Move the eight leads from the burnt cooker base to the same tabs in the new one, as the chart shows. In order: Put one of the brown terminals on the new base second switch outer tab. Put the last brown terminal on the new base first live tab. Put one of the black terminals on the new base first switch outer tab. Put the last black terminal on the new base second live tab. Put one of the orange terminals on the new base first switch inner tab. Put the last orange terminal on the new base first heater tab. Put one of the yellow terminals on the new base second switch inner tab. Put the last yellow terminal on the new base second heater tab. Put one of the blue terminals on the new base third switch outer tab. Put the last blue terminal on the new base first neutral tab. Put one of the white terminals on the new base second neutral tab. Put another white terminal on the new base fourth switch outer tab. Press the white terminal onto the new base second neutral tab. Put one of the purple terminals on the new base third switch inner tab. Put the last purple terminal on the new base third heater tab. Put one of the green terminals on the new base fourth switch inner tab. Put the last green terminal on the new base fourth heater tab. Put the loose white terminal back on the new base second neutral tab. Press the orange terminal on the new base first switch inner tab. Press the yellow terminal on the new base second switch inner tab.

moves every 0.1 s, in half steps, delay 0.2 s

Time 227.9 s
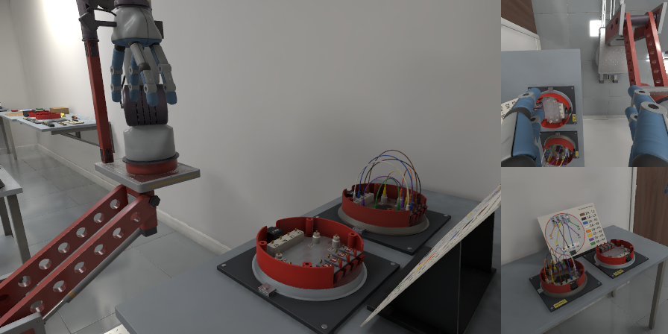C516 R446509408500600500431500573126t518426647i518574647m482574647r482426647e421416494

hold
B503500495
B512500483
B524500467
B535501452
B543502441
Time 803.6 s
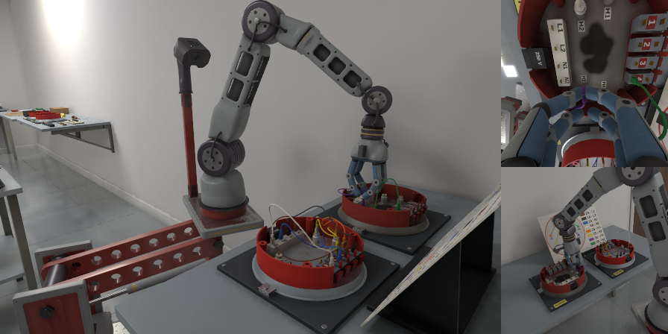C516 R577582467493600494567500426000t518493645i518507644m482513647r482491646e509466502

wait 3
R502508502
R503516504
R505522505
R507524507
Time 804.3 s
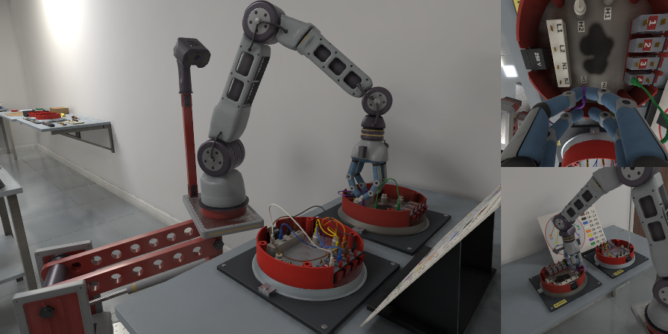C516 R577583467493600494567500426000t518493645i518507644m482513647r482490646e510467501

R509524507
R509520507
R510516508
R509512507
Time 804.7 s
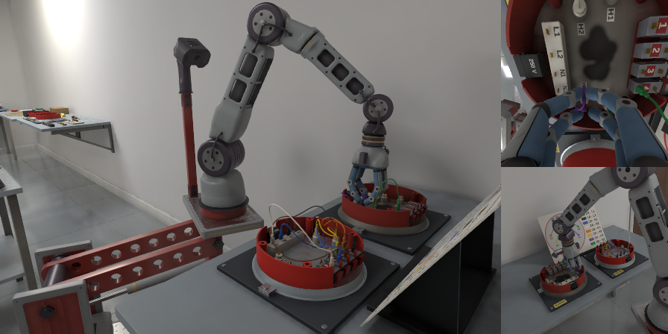C516 R578588469493600494567501426000t518493645i518507644m482513647r482491645e513468501

Rr500496502
R502504502r500495503
Rr500495503
Rr500497502
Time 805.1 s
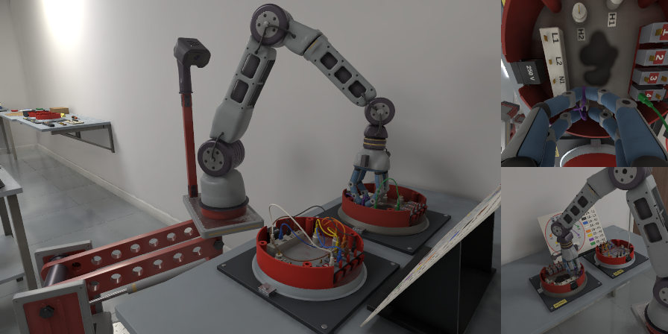C516 R580589470493600494567501426000t518493645i518507644m482513647r482489647e514469501

Rm500495500r500503500
Rr500504499
hold
Rr500504499
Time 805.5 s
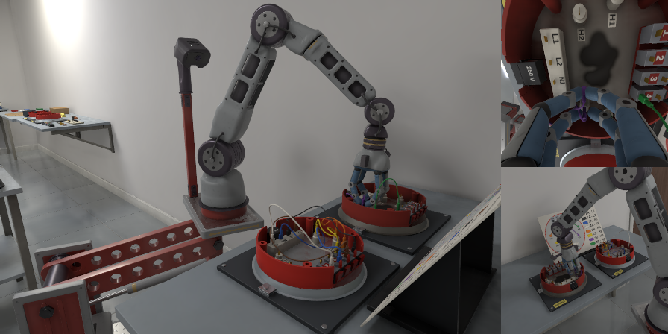C516 R580589470493600494567501426000t518493645i518507644m482510647r482490647e514469501

Rm500496499r500505498
Rm500495498r500507498
hold
hold
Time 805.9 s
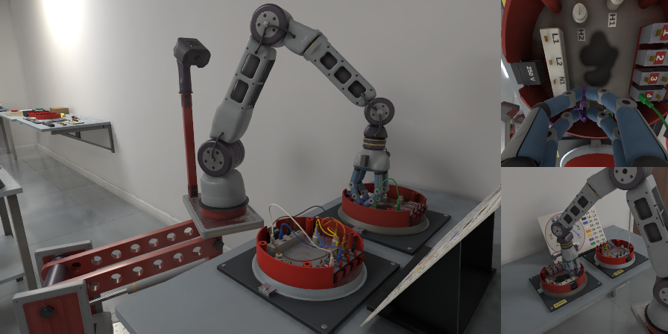C516 R580589470493600494567501426000t518493645i518507644m482509647r482490647e514469501

hold
hold
Rt500513494i500472483m500483492r500518491
Rt500518490i500475486m500469481r500532480
Rt500525484i500466477m500461472r500540471
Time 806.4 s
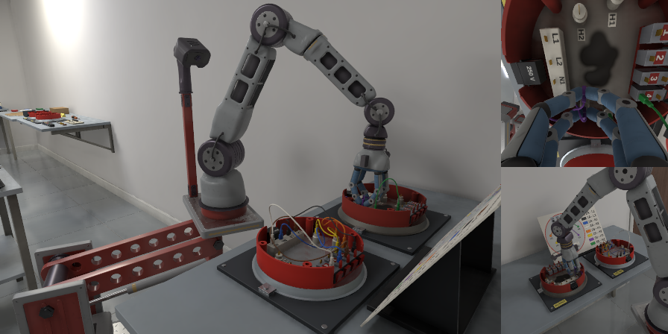C516 R580589470493600494567500426000t518493645i518507644m482509647r482491647e514469501

Rt500527483
hold
hold
R500498500t500528482i500463474m500460470r500542469
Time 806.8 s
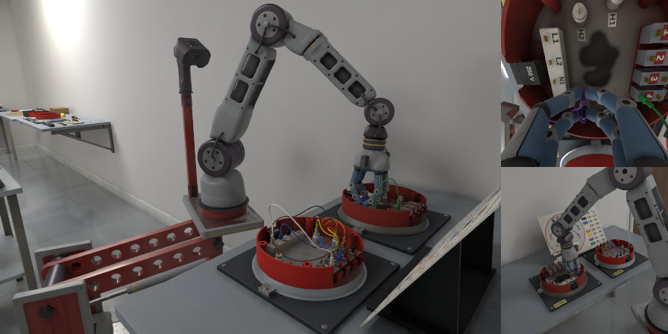C516 R580589470493600494567501426000t518492646i518507644m482507646r482492646e514469501

R500496500t500529481i500463473m500459469r500543468
R500492500t500531479i500460470m500457465r500545464
R502490500t500534475i500457464m500453459r500548458
R502488500t500537471i500454458m500450452r500551451
R500486500t500538469i500452455m500449449r500552448
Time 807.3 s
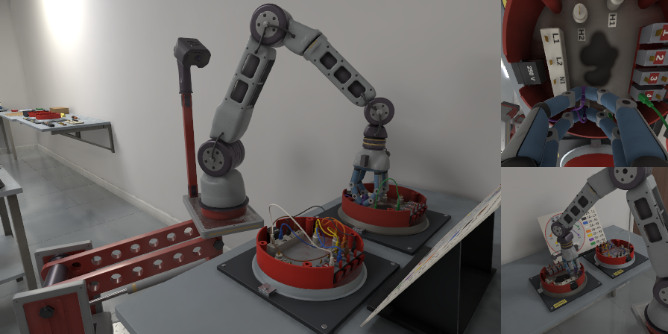C516 R580589470493600494567501426000t518492646i518507644m482507646r482492646e514468501

R500484500
R502484500
R500484500
R498488500t500534475i500456463m500453458r500548457
